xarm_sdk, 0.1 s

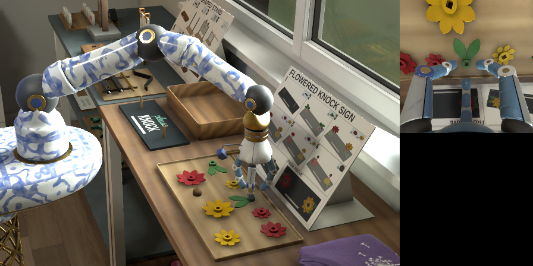R 523 -368 43, 0 0 -100, 59 81 0, 42, tips 0 -29 147, 25 14 146, -25 14 147. Base. Camera -207 -1604 930, 38 81 -46, 91 -41 2
arm.set_servo_cartesian([523.0, -367.8, 43.1, 179.7, 0.1, 143.8])
arm.set_gripper_position(251)
arm.move_thumb(0.0, -29.2, 147.0)
arm.move_index(25.4, 14.2, 146.5)
arm.move_middle(-24.9, 14.3, 146.5)
base.move(0.0, 0.0, 0.0)

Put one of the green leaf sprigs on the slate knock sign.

arm.set_servo_cartesian([522.2, -368.6, 32.9, 180.2, 0.0, 143.8])
arm.set_gripper_position(249)
arm.move_thumb(0.0, -29.3, 147.0)
arm.move_index(25.6, 14.2, 146.4)
arm.move_middle(-25.0, 14.4, 146.5)
